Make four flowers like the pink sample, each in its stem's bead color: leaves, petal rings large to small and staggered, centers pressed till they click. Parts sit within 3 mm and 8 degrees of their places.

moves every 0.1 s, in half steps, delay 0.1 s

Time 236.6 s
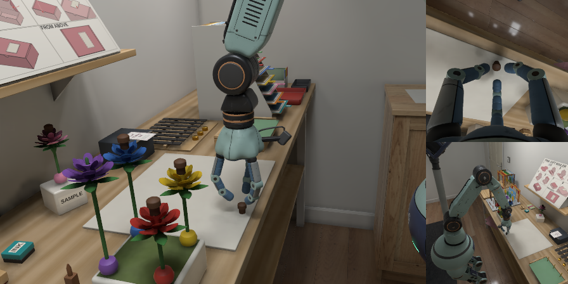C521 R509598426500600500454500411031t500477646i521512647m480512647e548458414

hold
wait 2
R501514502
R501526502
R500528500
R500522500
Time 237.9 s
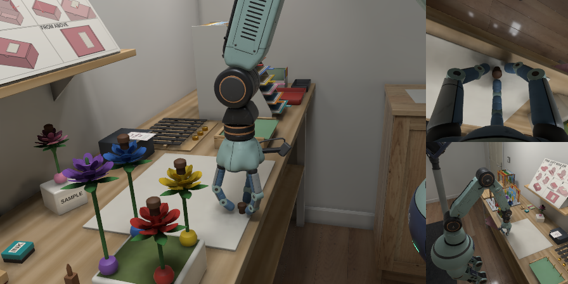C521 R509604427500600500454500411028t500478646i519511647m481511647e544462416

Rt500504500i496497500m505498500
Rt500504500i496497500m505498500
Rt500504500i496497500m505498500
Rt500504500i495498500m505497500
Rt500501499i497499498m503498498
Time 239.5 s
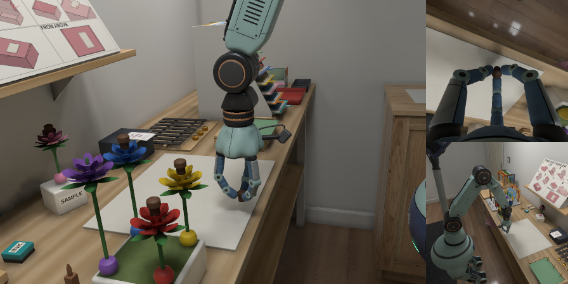C521 R509595427499600500454500411015t500484646i514508646m487507647e550456414

R500488500
hold
hold
R487486486
R472468469
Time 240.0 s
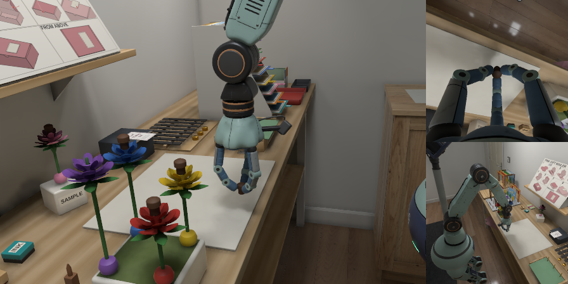C521 R509592426500600500454500411015t500484646i514508646m487507647e552455412

R459450455
R451438446
R450430444i497497498m504498498
R451426446
R451426448
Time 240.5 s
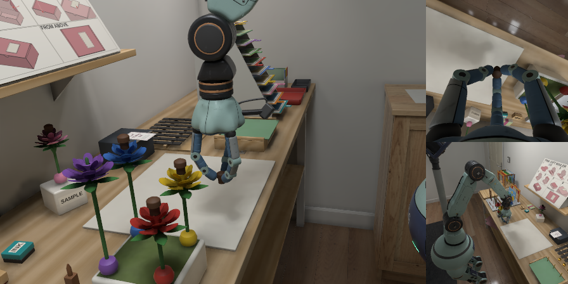C521 R497577413500600500454500411015t500484646i514507646m487507646e556450404

R451426446500500500500
R451428446
R451428446501500502500
R451428446
R450430444
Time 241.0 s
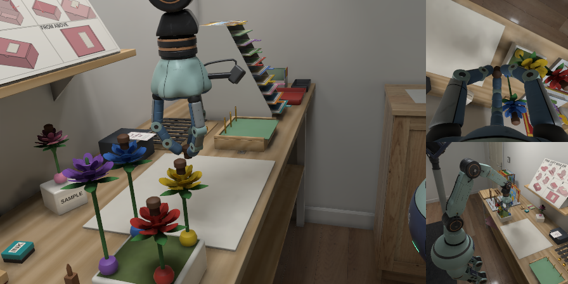C521 R483556398499600502454501411015t500484646i514507646m487508646e558448398

R447436443
R444440440
R441448435
R438460432501500502500
R438480432
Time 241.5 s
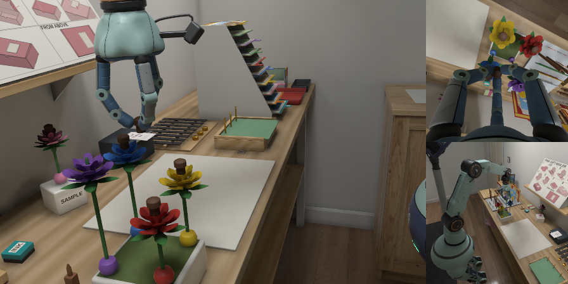C521 R468540382499600502454501411015t500484646i514507646m487507646e550454391

R442498437
R456510452
R473512471
R489508485
hold
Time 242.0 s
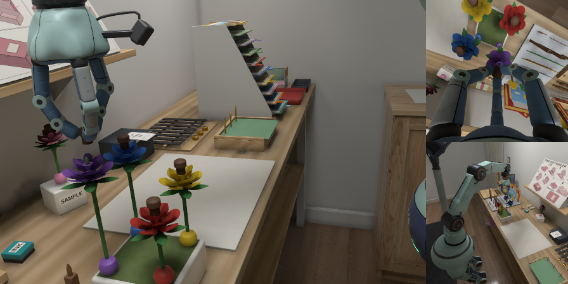C521 R456540369499600502454501411015t500484646i514507646m487508646e540463386

Ri496499499
hold
hold
hold
hold
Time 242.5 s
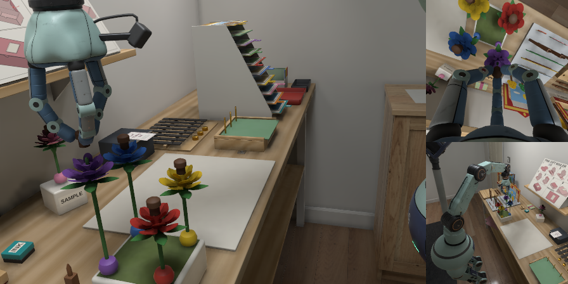C521 R456540368498600502454501411015t500484646i514508647m487508646e540463386

R498508501
R497516499
R497518499
R499512498
R500510500
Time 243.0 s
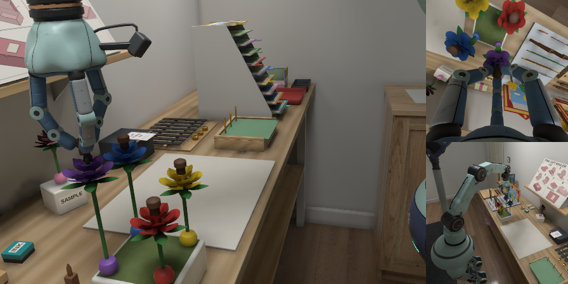C521 R455543368499600502454501411015t500484646i514508647m487508646e540464385

R500510500
R500512500
R500512500
hold
hold
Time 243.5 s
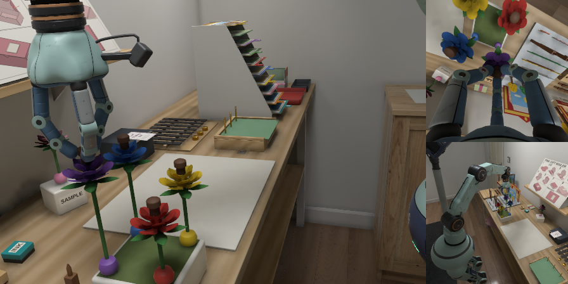C521 R455546368499600502454501411015t500484646i514508647m487508646e539464385

hold
R500500500t500510496i488492493m512493494
R500502500t500520489i475485483m524486483
R500504500t500529481i465480470m534480470
R500508500i466480470m534480470
R500512500m533480470
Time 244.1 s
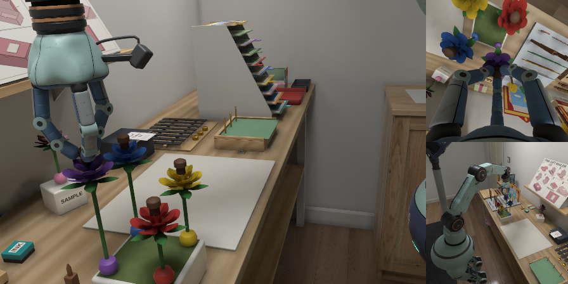C521 R455546368498600502454501411012t500486646i513507646m489507646e539464385

R500516500
R500520500
R500524500
R500528500
R500532500
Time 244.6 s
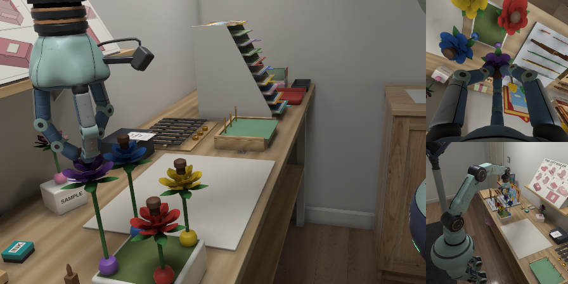C521 R455547368498600502454501411011t500486645i512507645m489507645e539464385

R497532499
hold
hold
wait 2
R500520500
R500510500
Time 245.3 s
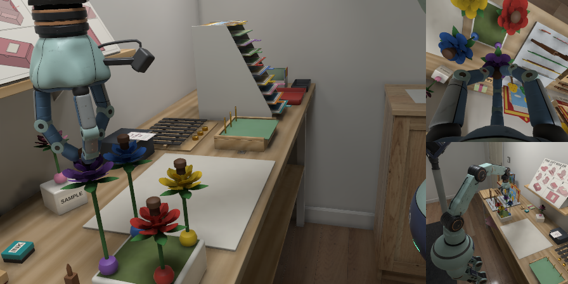C521 R455547368498600502454501411011t500486645i512507645m489507645e539464385

R498504501
R500500500
R500498500
R500496500
hold
R500496500
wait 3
R500498500t500515492i481489488m519489488
R500500500t500501500i499500500m501500500
Rt500498500i502501500m498501500
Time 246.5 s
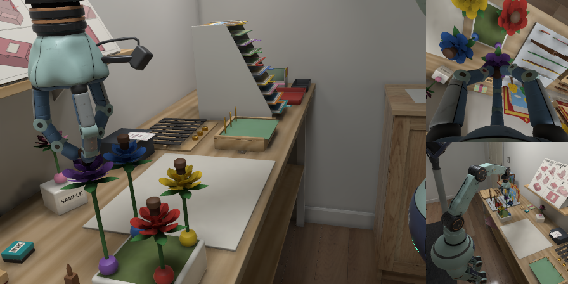C521 R455546368499600502454501411012t500485645i513507646m489507646e539464385

Rt500496500i503502500m497502500
Rm497501499
R500500500
R500486500i502501500m497502500
R500470500t500494501i506504501m493504501
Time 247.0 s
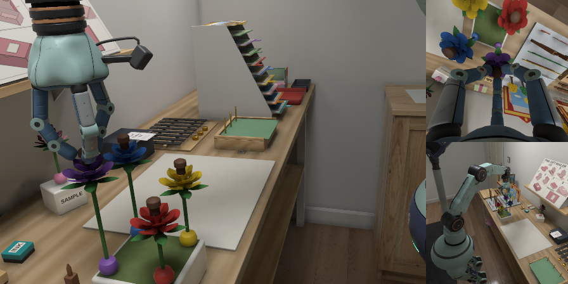C521 R455546368498600502454501411020t500481646i516509646m486509645e539464385

R500462500t500482501i516510501m483509501
R502458499t500478501i519512501m480511501
R500456500t500483500i515509500
R500458500m491505500
R500466500
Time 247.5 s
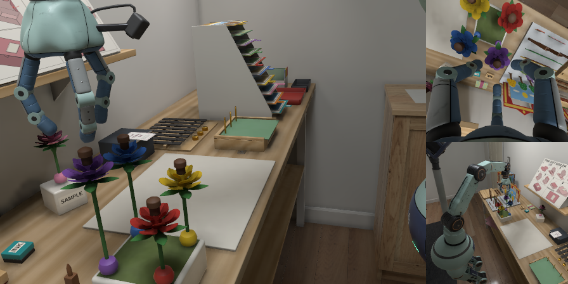C521 R455535368498600502454501411065t500459647i535520647m465520647e541462386

R500472500t500499500
R500486500
R500496500
hold
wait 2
R518504509497498499500t500512500i490494500m510494500
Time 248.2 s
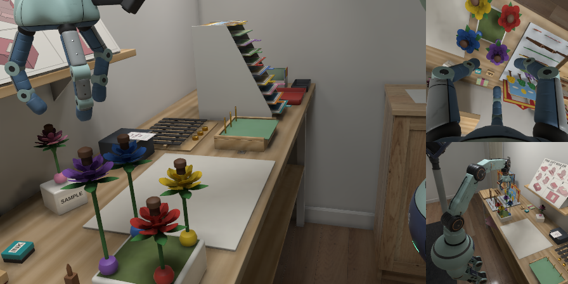C521 R455530368498600502454501411070t500457647i537521647m463522647e541462386

R537510518497496497500
R551520525494492496500t500512500i489494500m510494500
R556532527493486494500t500508500i490494500m510494500
R556540527492484493500t500504499i495497499m505497499
R554542526490484492500t500504500i496498500m504498500
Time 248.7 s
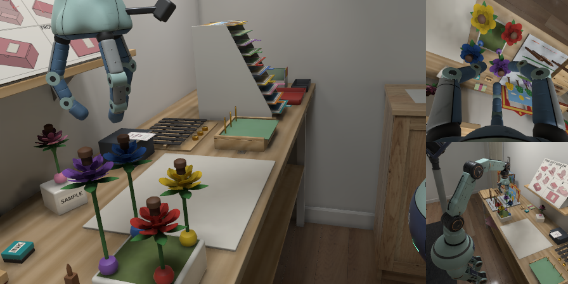C521 R467536374502600497461498408040t500472647i524514647m476514647e550454391

R552544527489484490500t500503499i496498499m503498499
R552548527490484489500t500507498i491495497m508495497
R549548524493486490500t500502499i498499499m502498499
R545546521495488494500t500504499i494497498m506497498
R534536517496492495500t500499501i500500501m500500501
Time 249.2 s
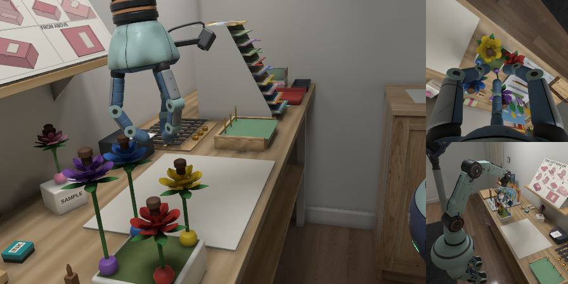C521 R481548380511599489475492404026t500478645i517510645m482510645e554451395

R523524511t500503499i495497498m505498498
R511514506t500498502i505502502m496502502
Rt500498501
hold
Ri502502501
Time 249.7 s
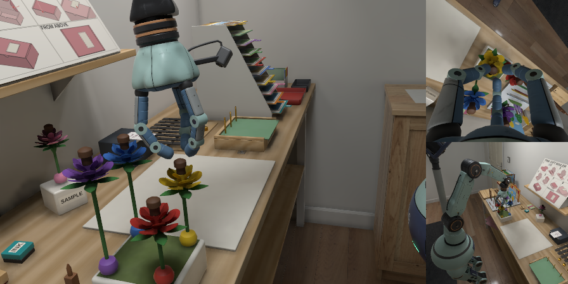C521 R486553382512598488477491403029t500477646i519511646m481511646e554451396

hold
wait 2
R500512500
R500522500500498500500
R500524500
R498520501500498500500
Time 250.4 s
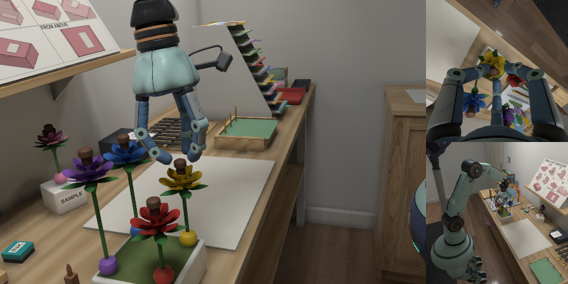C521 R486556382513598488477491403031t500477646i520512647m480512646e553452396

R500518500
R500514500
hold
R500502500500498500500
R500500500500494500500
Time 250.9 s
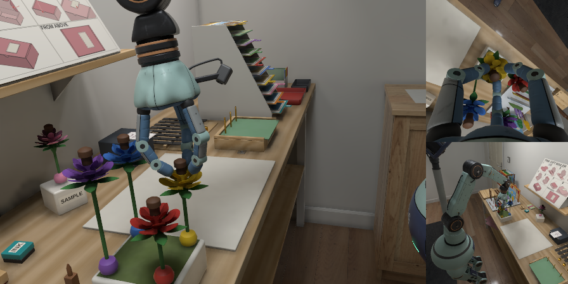C521 R486560382513598488478491403031t500477646i520512647m480512646e552453396

R500500500500490500500
R500500500500488500500
R500500500500488500500
R500500500500486500500
R500500500500486500500
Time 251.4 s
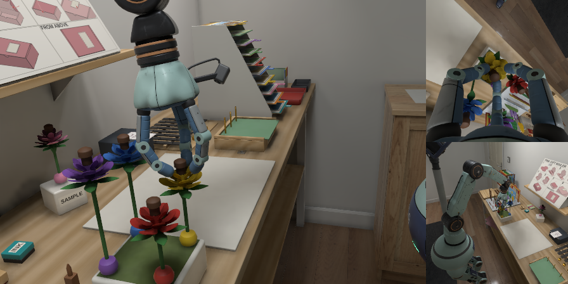C521 R486560382514598489488491401031t500477646i520512647m480512646e551453395

R500500500500488500500
R500500500500490500500
R500494500
R501488502500502500500
R501480502500506500500
